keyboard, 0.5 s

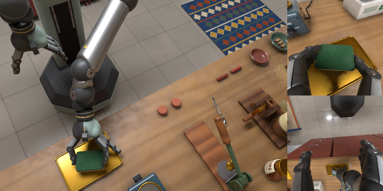R -263 637 441, 0 100 0, 85 0 53, 126, tips 0 -75 145, 23 74 147, 0 74 147, -23 74 147. L -89 813 170, 13 65 -75, -99 7 -11, 85, tips 0 54 145, 23 -46 147, 0 -49 147, -23 -98 133. Camera 849, 10 88 46, 99 -12 0

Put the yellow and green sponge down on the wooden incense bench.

L> d11 f10 s6 x16
